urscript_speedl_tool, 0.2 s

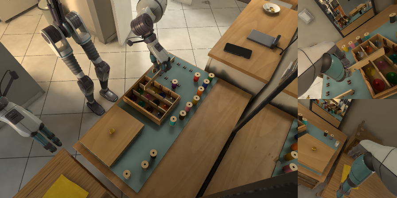R -397 645 247, 0 100 0, 79 0 -61, 119, tips 21 -14 152, 30 130 154, 6 130 155. L 53 767 652, 6 100 -4, -79 7 61, 0, tips 22 -48 153, 31 -67 154, 6 -68 154. Camera 899, -1 85 52, 100 1 0

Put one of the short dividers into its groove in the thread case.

speedl(in_tool([0.000, 0.000, 0.000, 0.00, 0.00, 0.00]), a=5) # right
rq_move(0) # right
set_thumb([0.000, 0.000, 0.000]) # right
set_index([0.000, 0.000, 0.000]) # right
set_middle([0.000, 0.000, 0.000]) # right
speedl(in_tool([0.190, 0.060, 0.008, 0.00, 0.00, 0.00]), a=5) # left
rq_move(255) # left
set_thumb([0.000, 0.000, 0.000]) # left
set_index([0.000, 0.000, 0.000]) # left
set_middle([0.000, 0.000, 0.000]) # left
